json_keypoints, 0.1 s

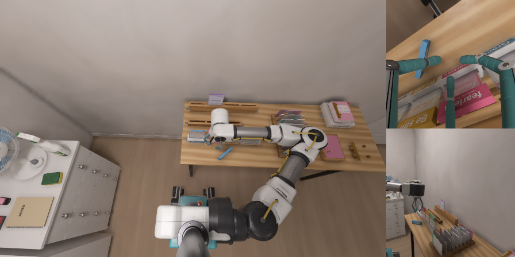R 411 -119 117, -5 -3 -100, 88 47 -6, 38, tips 0 -25 199, 22 13 199, -23 13 199. Base. Camera 67 -5 1063, 42 1 -91, 3 -100 0
{"arm": {"points": [417.0, -115.8, 237.0, 385.5, -132.4, 118.8, 436.7, -105.3, 115.6], "thumb": [0.0, -25.1, 199.3], "index": [21.8, 12.6, 199.4], "middle": [-22.6, 12.7, 199.2]}, "base": [0.0, 0.0, 0.000]}

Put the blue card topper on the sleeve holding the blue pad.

{"arm": {"points": [400.0, -165.6, 206.8, 371.2, -188.6, 89.0, 416.5, -152.7, 85.1], "thumb": [0.0, -25.2, 199.3], "index": [21.9, 12.6, 199.3], "middle": [-23.1, 12.9, 199.3]}, "base": [0.0, -0.1, 0.000]}
